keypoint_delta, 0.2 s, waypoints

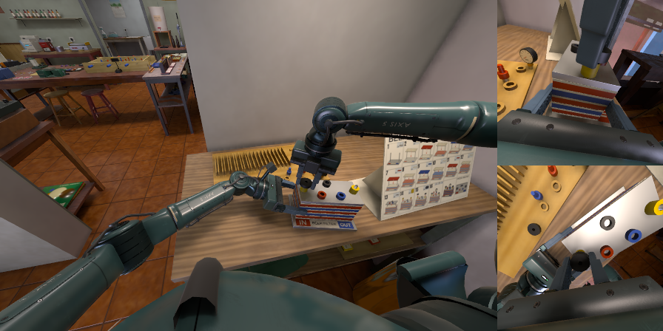R 169 363 329, 0 100 0, 90 0 -44, 32. L 167 443 329, 95 29 -7, -7 0 -100, 88. Base. Camera 502, 0 67 74, 100 0 0

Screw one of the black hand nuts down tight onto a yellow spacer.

R499500500522500513478500487 L500499500500500509499500491 B500500500
